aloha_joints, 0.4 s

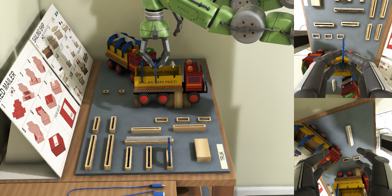R joints 12 -21 83 61 75 -164 -105, 475 -280 199, 8 0 -100, -97 21 -8, 70, tips 19 -43 147, 18 43 147, -18 43 146, -18 -42 147. L joints -18 -3 84 34 114 155 -48, 515 57 206, 0 0 -100, 100 0 0, 0, tips 19 8 146, 18 -7 146, -18 -7 146, -18 8 146. Torso joints 753. Base. Camera 513 1531 833, 2 -89 -46, -100 -1 -3
[-0.313, -0.048, 1.462, 0.597, 1.993, 2.697, -0.835, 0.00, 0.019, 0.008, 0.146, 0.018, -0.007, 0.146, -0.018, -0.007, 0.146, -0.018, 0.008, 0.146, 0.217, -0.368, 1.443, 1.071, 1.316, -2.863, -1.840, 0.55, 0.019, -0.043, 0.147, 0.018, 0.043, 0.147, -0.018, 0.043, 0.146, -0.018, -0.042, 0.147, 0.753, 0.000, 0.000, 0.000]

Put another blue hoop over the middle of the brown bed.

[-0.462, 0.080, 1.408, 0.508, 2.038, 2.654, -0.646, 0.00, 0.019, -0.007, 0.139, 0.018, 0.012, 0.135, -0.018, 0.014, 0.135, -0.018, -0.012, 0.135, 0.217, -0.361, 1.424, 1.088, 1.336, -2.882, -1.821, 0.55, 0.019, -0.043, 0.147, 0.018, 0.043, 0.147, -0.018, 0.043, 0.146, -0.018, -0.043, 0.147, 0.755, 0.000, 0.000, 0.000]
